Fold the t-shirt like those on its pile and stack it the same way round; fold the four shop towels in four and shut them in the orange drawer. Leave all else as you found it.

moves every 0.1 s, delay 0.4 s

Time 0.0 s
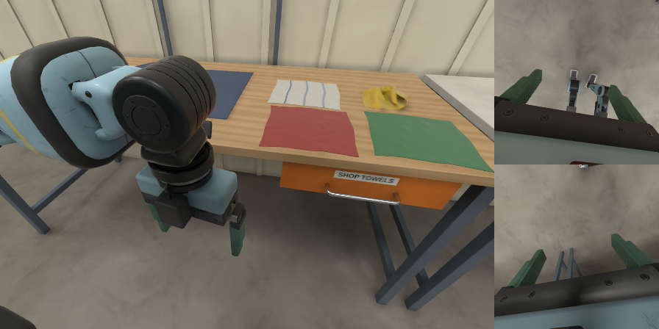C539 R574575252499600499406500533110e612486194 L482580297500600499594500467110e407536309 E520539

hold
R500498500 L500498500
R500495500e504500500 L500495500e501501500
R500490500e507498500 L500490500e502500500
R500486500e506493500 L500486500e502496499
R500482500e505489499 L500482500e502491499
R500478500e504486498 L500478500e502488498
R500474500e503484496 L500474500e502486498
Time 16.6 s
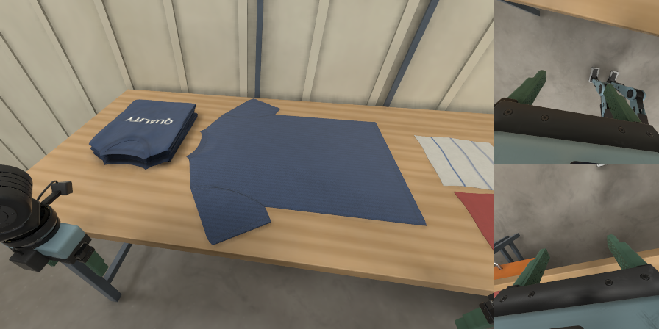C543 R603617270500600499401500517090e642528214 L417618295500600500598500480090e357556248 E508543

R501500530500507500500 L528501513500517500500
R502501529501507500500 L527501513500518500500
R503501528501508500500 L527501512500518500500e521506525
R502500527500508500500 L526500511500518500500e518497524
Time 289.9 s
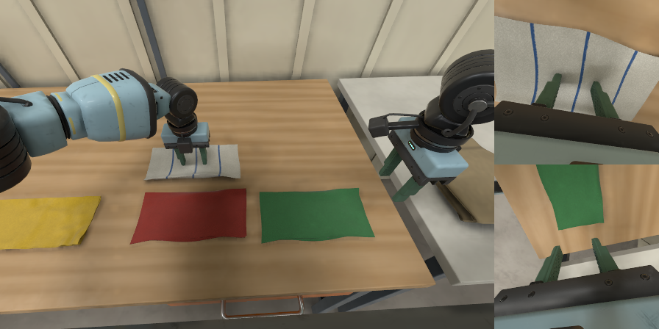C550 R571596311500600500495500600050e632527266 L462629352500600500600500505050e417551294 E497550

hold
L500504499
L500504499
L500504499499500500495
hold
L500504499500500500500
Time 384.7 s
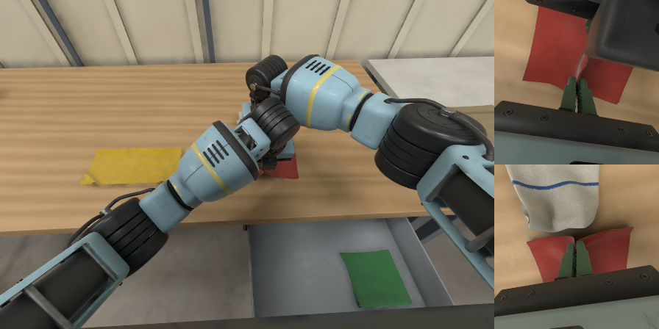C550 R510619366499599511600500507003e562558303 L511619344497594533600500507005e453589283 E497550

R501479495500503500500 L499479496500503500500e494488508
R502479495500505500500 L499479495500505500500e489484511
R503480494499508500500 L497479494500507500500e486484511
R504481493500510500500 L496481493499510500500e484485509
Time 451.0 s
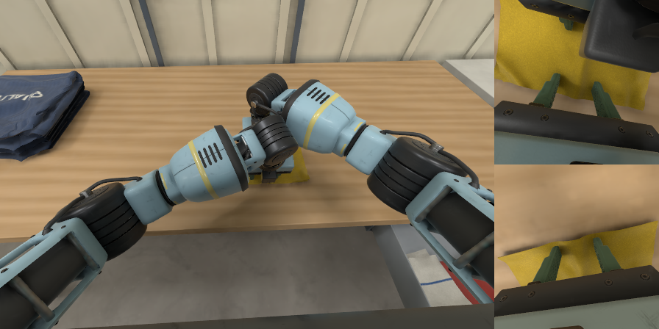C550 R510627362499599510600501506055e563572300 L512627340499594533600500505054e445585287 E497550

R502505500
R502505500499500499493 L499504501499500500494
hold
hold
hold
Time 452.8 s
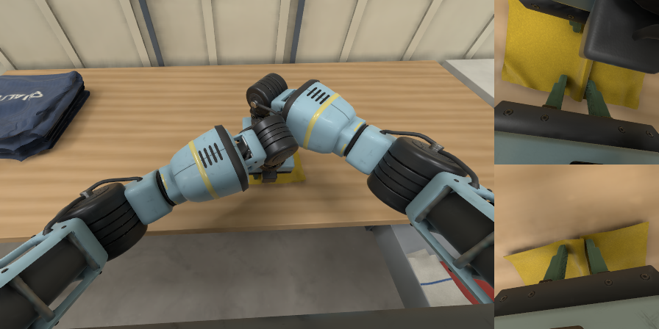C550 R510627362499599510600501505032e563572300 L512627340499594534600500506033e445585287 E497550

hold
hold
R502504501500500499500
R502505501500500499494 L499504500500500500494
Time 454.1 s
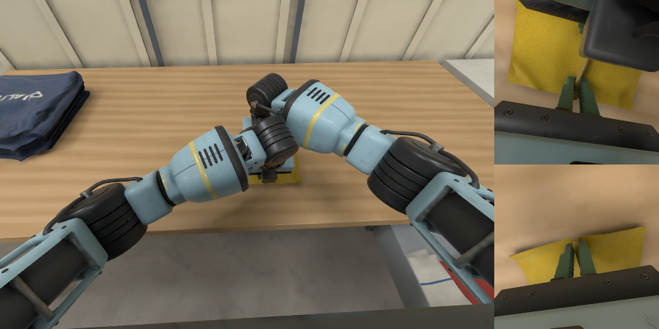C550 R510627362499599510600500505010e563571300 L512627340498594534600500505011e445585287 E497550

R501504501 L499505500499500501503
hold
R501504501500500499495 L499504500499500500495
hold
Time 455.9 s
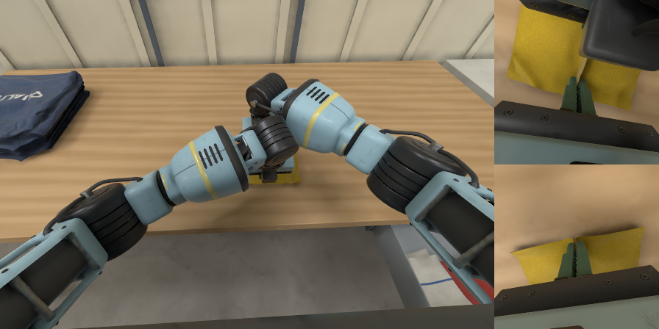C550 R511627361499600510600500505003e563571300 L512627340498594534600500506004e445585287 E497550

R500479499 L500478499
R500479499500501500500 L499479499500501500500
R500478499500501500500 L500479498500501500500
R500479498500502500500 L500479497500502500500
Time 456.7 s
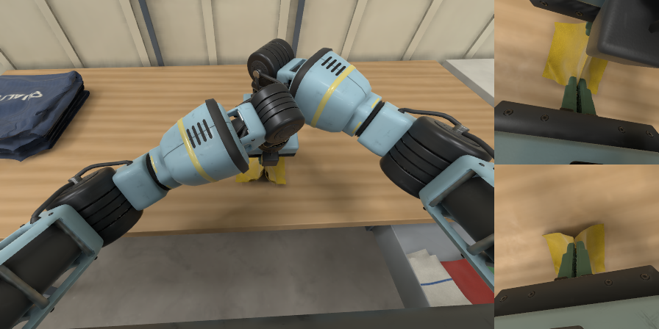C550 R511609360500599510600500503003e566564302 L511609339498593536600500504003e444579290 E497550

R504487496500511500500 L496487497499511500500
R505493497500513500500 L495492498499513500500
R505497497500514500500 L495496499499514500500
R505497497500514500500 L495497499499514500500
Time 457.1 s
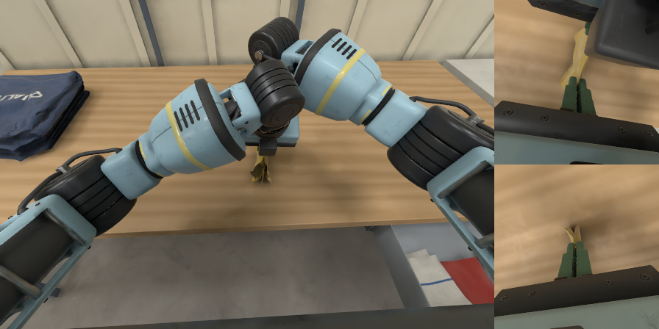C550 R512599359500599510600500494003e568560303 L510599337501594535600500495003e442574292 E497550

R504498498500514500500 L494498499499514500500
R505498498500514499500e504494501 L494498500500514500500
R505499497500514499500e506493501 L494499501500514500500
R505499497501514500500e506493501 L494499501499514500500
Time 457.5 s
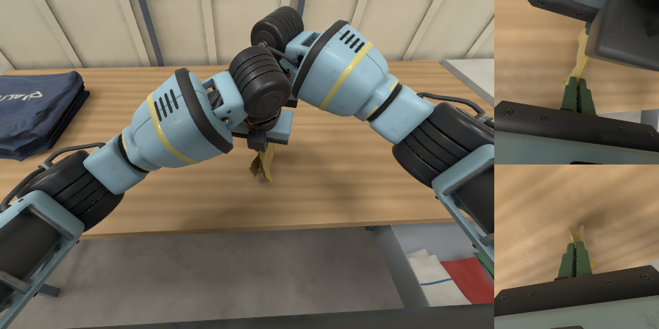C550 R514596357502600510597500475003e569559303 L508596337508594533597500476003e438572292 E497550

R504499498501514500500e506492500 L495498501499514500500
R504499498500514500500e504494500 L494499502499514501500
R505499497500514500500e504495500 L494500502499514501500
R505499497500514499500e505493500 L494500502499514500500
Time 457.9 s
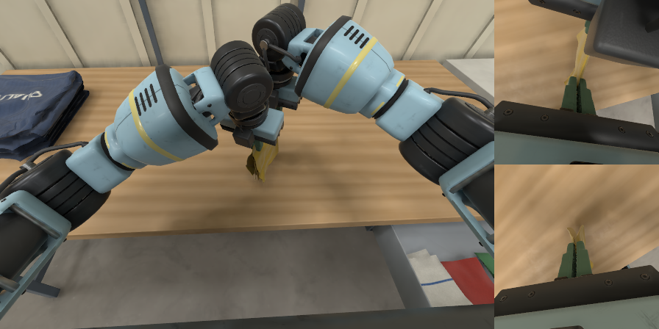C550 R516595356504600509589500455003e571557303 L506595337515594531590500456003e432572292 E497550

R504499497500514500500e504494500 L494500502499514500500
R504500497501514500500e504498500 L494501502499513501500
R504499497501514499500e504495500 L495499503500513501500
R505501496500514499500e504493500 L495501503499514501500
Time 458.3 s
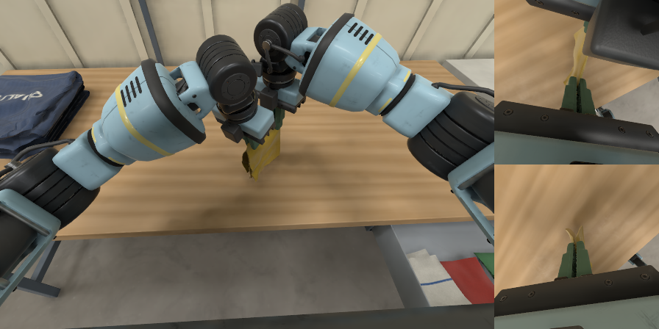C550 R517595354506600508578500437003e573555303 L504594338521594526578500438003e429571292 E497550

R504499497500514500500e504494500 L494500504499514501500
R504499497500514500500 L494500504500514501500
R504501496500514499500e503496500 L495501504500514501500
R504499496501515499500e504491500 L495499504499514501500
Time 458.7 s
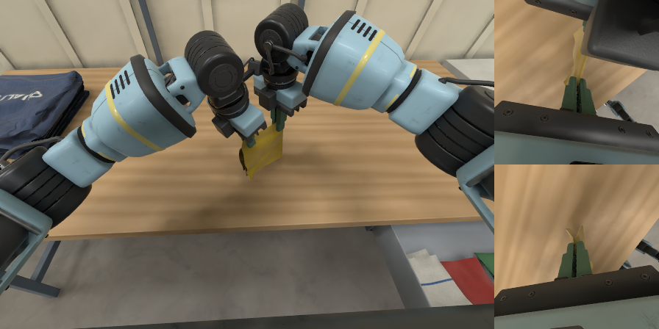C550 R518594352508599506563500422003e575553303 L502594339525594521563500423003e426570292 E497550

R503499496501515499500e504494499 L495500504499514501500
R503500496500514499500 L495501504500514501500
R503500496500514499500 L495501505500513501500
R503501495500514500500e503496500 L495501505499513501500
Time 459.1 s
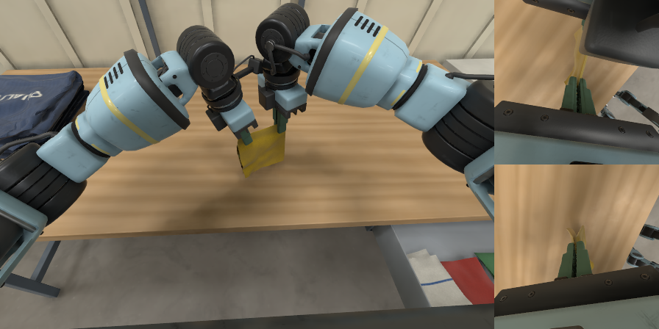C550 R519594350508600505545500411003e576551303 L500594341529594515545501411003e424569292 E497550

R503501496500514500500e504492500 L496500505499514501500
R503500496500514499500e502494500 L497500505500514501500
R502500496500511499500 L496501504500511502500
R502500497500508499500 L496501503500507502500
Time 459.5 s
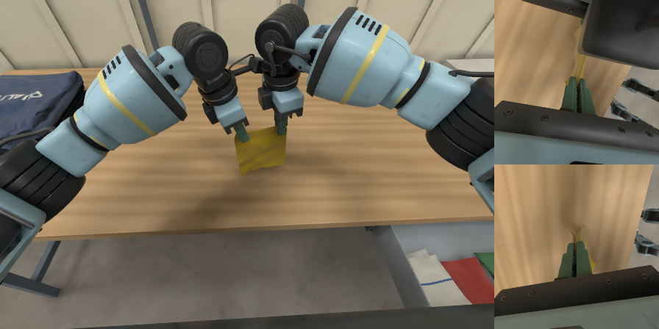C550 R519594348509600503525500403003e577550303 L499594343531595509526500403003e425567293 E497550

R502501499500505499500 L497501502500504501500
hold
hold
hold
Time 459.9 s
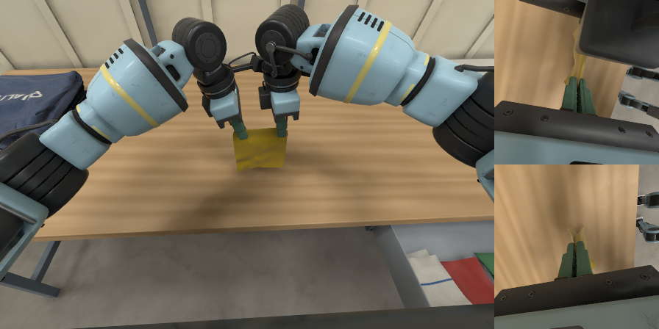C550 R519594346509600501508500400003e578548303 L498594344532595503508500400003e427565293 E497550

hold
hold
hold
hold
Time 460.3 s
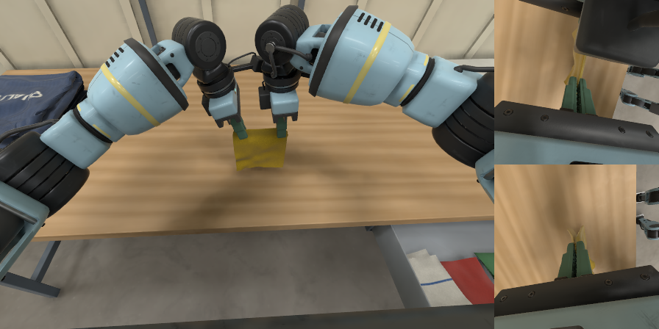C550 R519594346510600501505500400003e578548303 L498594345532595502505501400003e427565294 E497550

hold
hold
hold
hold
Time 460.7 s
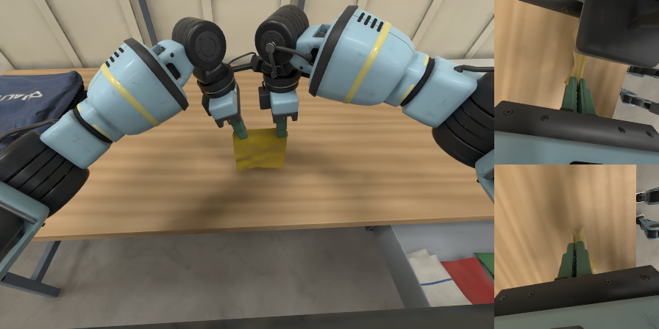C550 R519594346510600501505500400003e578548303 L498594345532595502505501400003e427565294 E497550

hold
B500499500
B499497500
B498494500
B497492500
B496490500
B495487500
B494485500
B493483500
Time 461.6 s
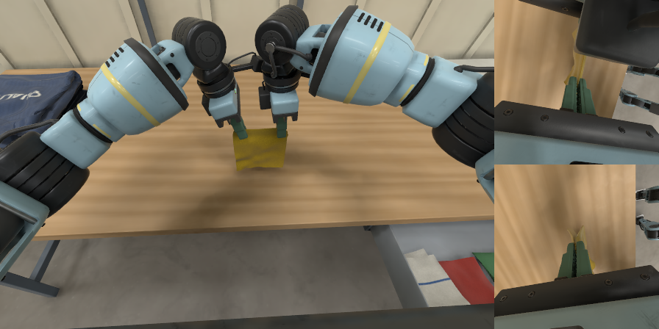C550 R519594346510600501505500400003e577548303 L498594345532595502505501400003e427565294 E497550

R503500500 B493482500
B493480499
B492478499
B491476500
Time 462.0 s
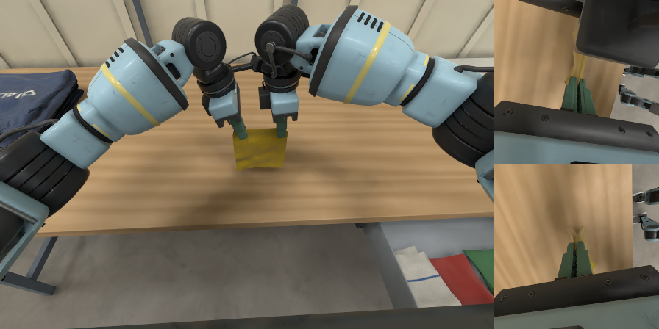C550 R519594346510600501505500400003e577548303 L498594345532595502505501400003e426565294 E497550

B490474500
B489472500
B489471500
B488469500
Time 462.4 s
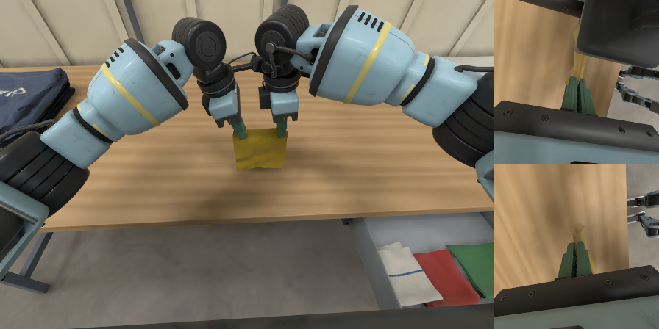C550 R519594346510600501505500400003e577548303 L498594345532595502505500400003e426565294 E497550

B488468499
B488467499
B487466500
B486464500
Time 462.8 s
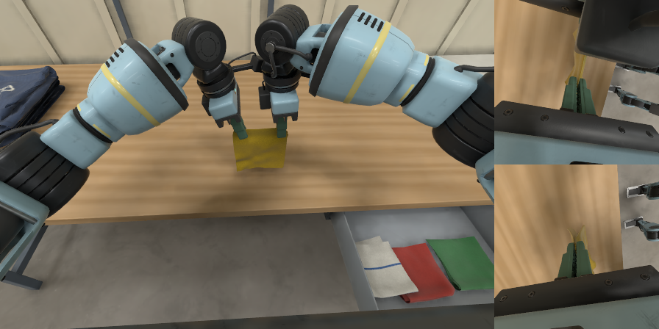C550 R519594346510600501505500400003e576548303 L498594345532595502505501400003e425565294 E497550

B486463500
B486463499
B486462499
B485461500
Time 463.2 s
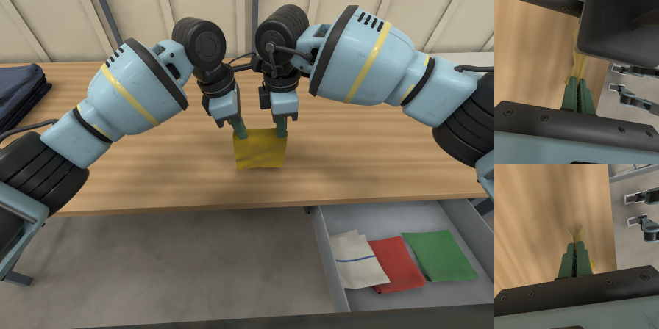C550 R519594346510600501505500400003e576548303 L498594345532595502505500400003e425565294 E497550

B485461500
B485461500
B485460499
B485460499
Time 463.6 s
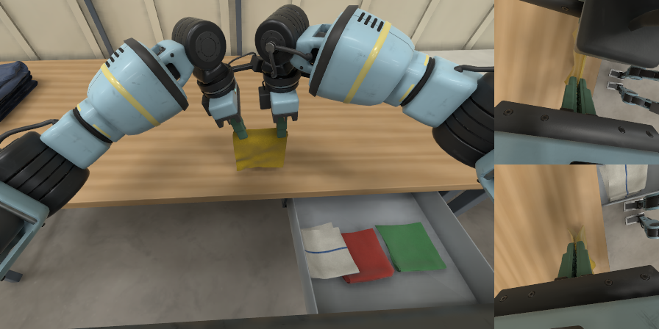C550 R519594346510600501505500400003e576548303 L498594345532595502505501400003e425565294 E497550

B485460500
B485460500
B485461500
B485461499
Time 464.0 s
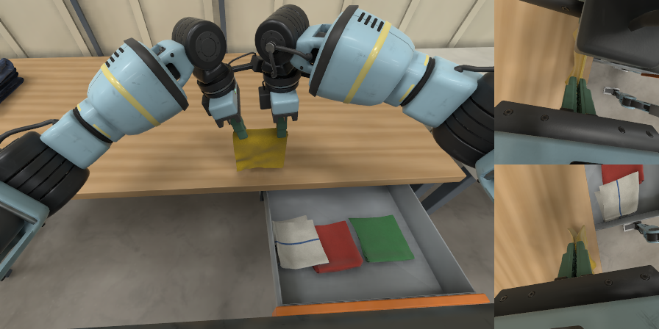C550 R519594346510600501505500400003e576548304 L498594345532595502505501400003e425565294 E497550

B485461499
B485462500
B486463500
B486463500
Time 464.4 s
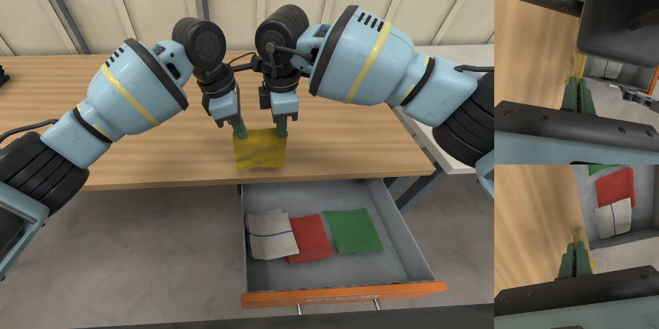C550 R519594346510600501505500400003e575548304 L498594345532595502505501400003e425565294 E497550

B487464500
B487466500
B487467499
B488468499
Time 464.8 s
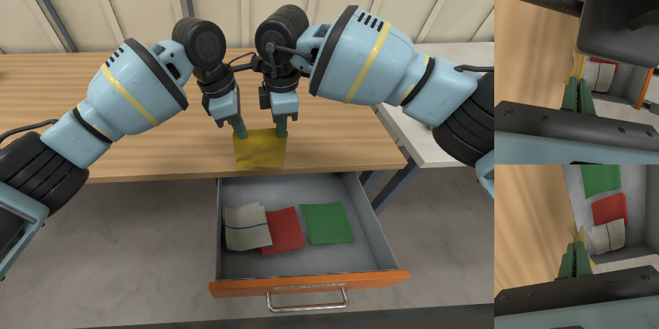C550 R519594346510600501505500400003e576548304 L498594345532595502505501400003e425565294 E497550

B489469500
B489471500
B489472500
B490474500
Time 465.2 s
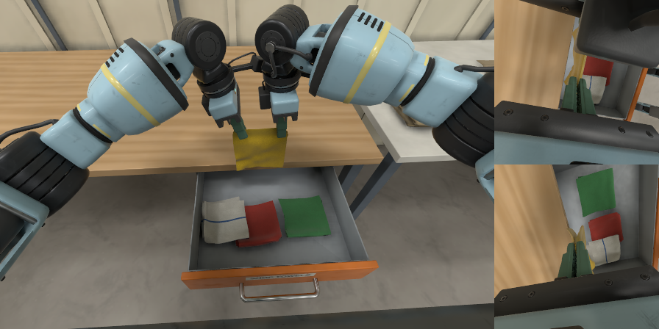C550 R519594346510600501505500400003e576548303 L498594345532595502505501400003e425565294 E497550

B491476500
B492478499
B492479499
B493481500
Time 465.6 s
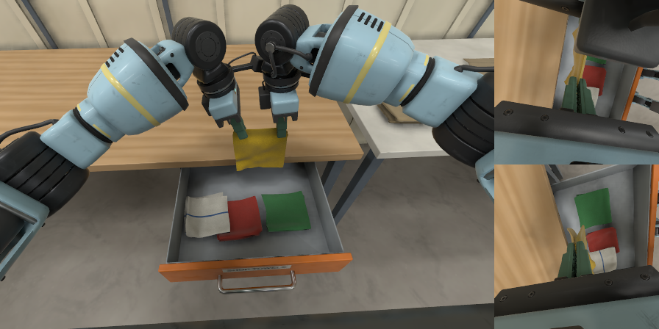C550 R519594346510600501505500400003e576548303 L498594345532595502505501400003e425565294 E497550

B494483500
B494486500
B495488500
B496490500
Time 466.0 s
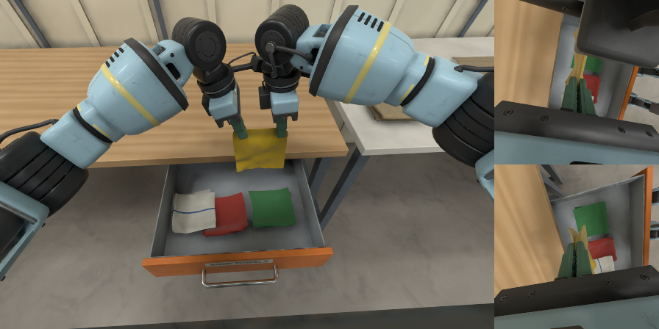C550 R519594346510600501505500400003e577548303 L498594345532595502505501400003e426565294 E497550

B497492500
B498494500
B499496500
hold
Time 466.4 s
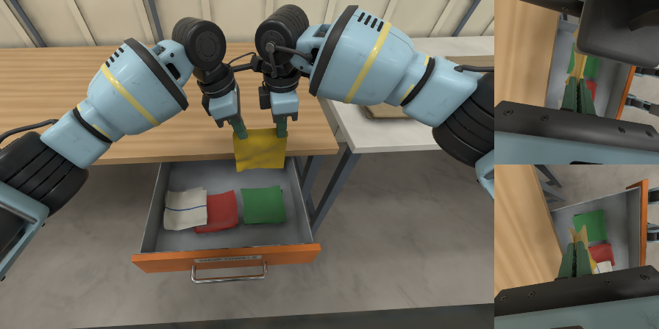C550 R519594346510600501505500400003e577548303 L498594345532595502505501400003e426565294 E497550

hold
hold
R500500500500500500500 L500500500500500500500
hold
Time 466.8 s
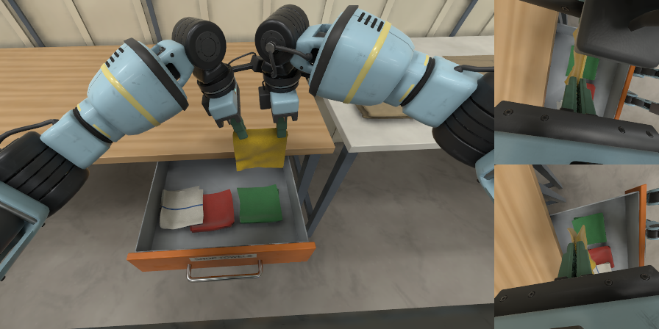C550 R519594346510600501505500400003e577548303 L498594345532595502505501400003e427565294 E497550

hold
hold
hold
hold
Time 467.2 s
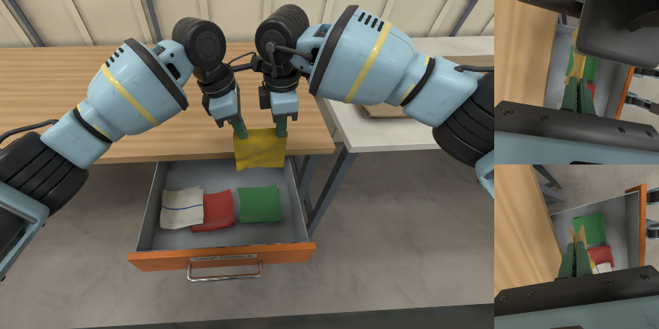C550 R519594346509600501504500400003e578548303 L498594345533595502505501400003e427565294 E497550

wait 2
R500504501501499500500 L499504501
R500509503502499500500 L499510502502499501500
R501516504504499500500 L500516504504499501500
R501519505505499500500 L500519505505499501500
R500521505505500500500 L500520505505499501500
R500521505506500500500 L500520504506500501500
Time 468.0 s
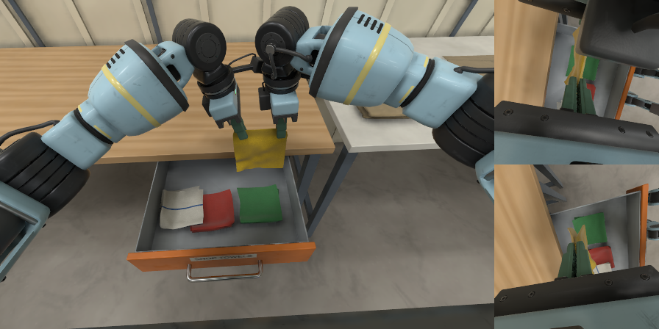C550 R519595346509600502506501400003e578548303 L498595345532595503505501400003e427565294 E497550

R501521504506500500500 L500522504506500501500
R501520503506500501500 L500521504506500501500
R501521503505500501500 L500521503505500501500
R500521503505500500500 L500521503505500501500
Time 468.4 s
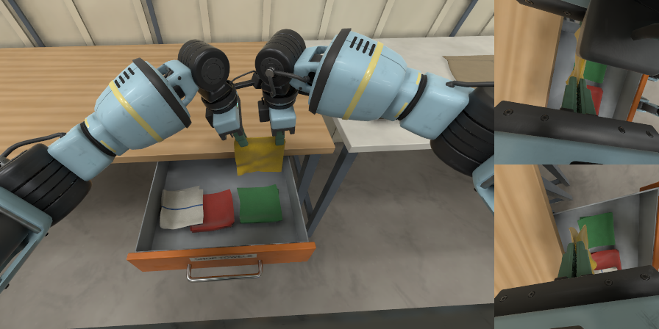C550 R519603348509599509506508401003e579552302 L499603347531595510507508401003e426569292 E497550

R500521502506500500500 L500521502506500501500
R500521502506500500500 L500520502506500501500
R501521501505500501500 L500521501505500501500
R501520501505500501500 L500521501505500501500
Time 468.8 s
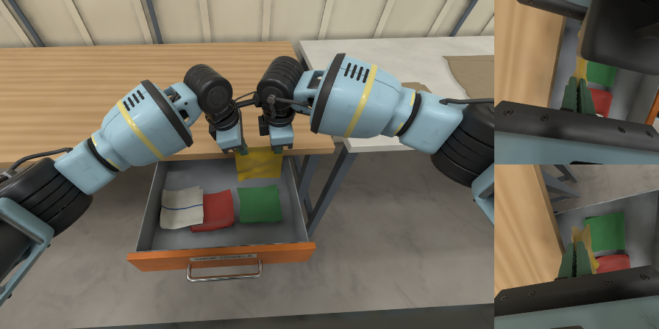C550 R519613350508598517506517402003e581557301 L499613348530594518507516402003e425574290 E497550

R501520501506500500500 L500521501505500501500
R500521500506500500500 L499520501506500501500
R500520497505500500500 L499520497505500501500
R501518494504500500500 L500518493505500500500
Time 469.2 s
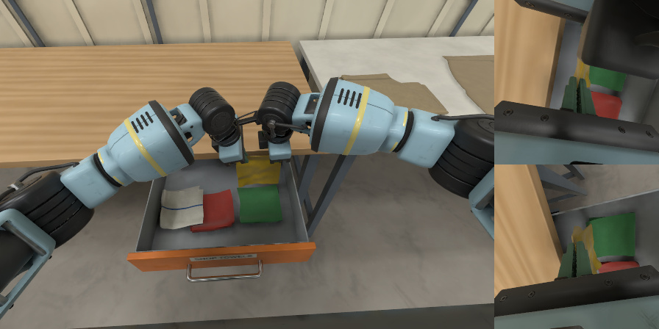C550 R520622350507597525506525403003e583562300 L499622349529592525506524403003e424579288 E497550

R501515489504500500500 L500515489504500500500e492508494
R501513485503500500500 L500512486503500501500
R501511484503500500500e508504496 L501512484503500501500
R502512484503500500500 L501513484503500500500
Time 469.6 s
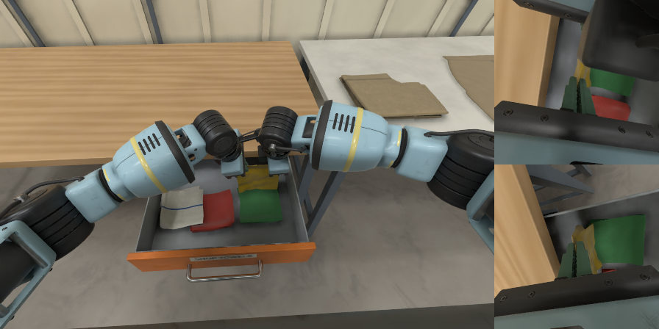C550 R520631350507594532506532405003e584567299 L499631348528591532506532405003e423584285 E497550

R501513484503500500500 L500513484503500500500
R501513484503500500500 L500513484504500501500
R501512484504500500500 L501513484504500501500
R501513484504500500500e506521489 L501512485503500500500
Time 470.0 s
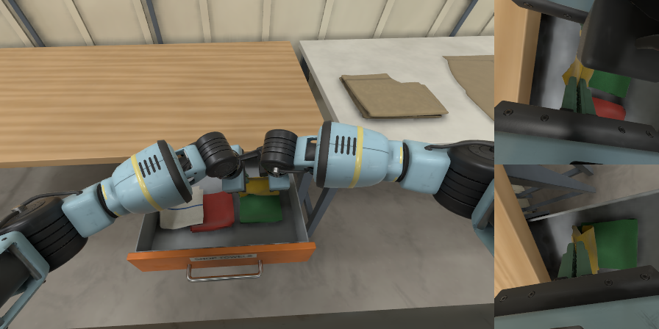C550 R520636343507593537506537407003e587570297 L500637342527589537506537407003e419588282 E497550

R501513484503500500500e506528485 L500512484503500500500
R501512484503500500500e506528484 L501512484504500501500
R501512484504500500500e505526484 L501512484504500501500
R501512484504500500500e504524484 L501512485503500500500
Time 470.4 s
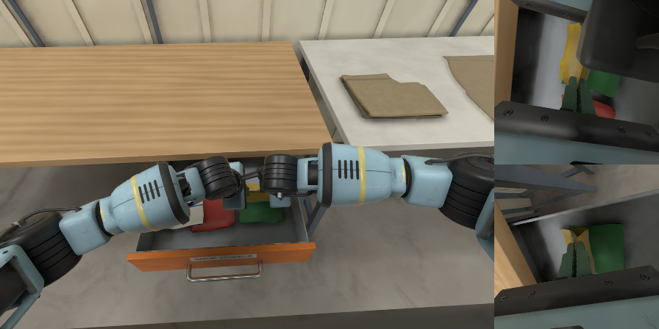C550 R520642336507591542506542409003e589574295 L500642335527587541506541409003e417593278 E497550

R501509487503500500500e503518487 L501510487502500500500
R500507490e502512490 L500507491502500500500
R500504495501500500500e501506495 L500503495
hold
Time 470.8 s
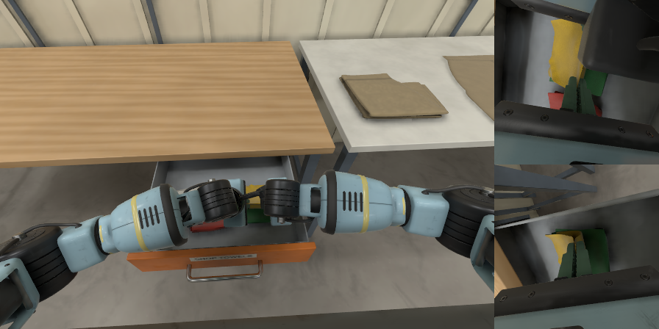C550 R521647329506588546506546411003e592586288 L500647328527585546505546411003e415597274 E497550

hold
hold
R501496497500500500519 L500496498500499500519
R501491494 L500492495
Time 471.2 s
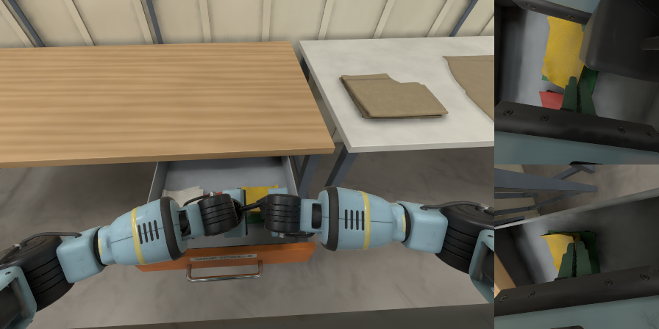C550 R521650326506587548506548412003e593591284 L501650324527584547506548412003e414600271 E497550

R500486491e503501498 L501486491
R500483490e503501498 L501482490
R500481493 L501480493
R500479498 L500478498
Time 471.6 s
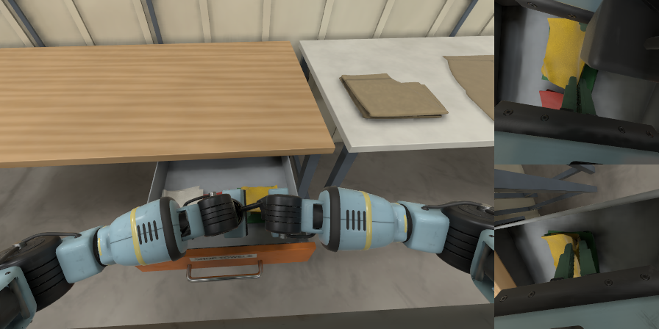C550 R521649325506587548506548412011e593591284 L501649324527584547506548412003e414600271 E497550

R500479500 L500478500
R500478500500500500513 L500478500500500501493
R500478500498498500500 L499479500499500502500
R501478501497496499500 L497480500498499503500
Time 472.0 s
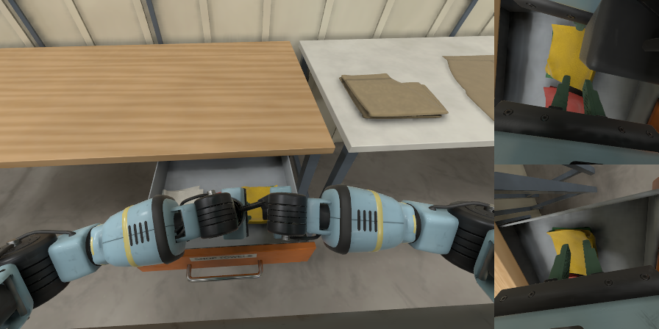C550 R521641322506587548506548413022e594591283 L501641320527584548506548412022e413599272 E497550

R505480501496493498500 L492482498497497505500
R509482501495491499500e512483504 L487483496496497507500
R512484501494491499500 L484485495495497507500
R513484501494492498500 L482487496496497507500e496487507
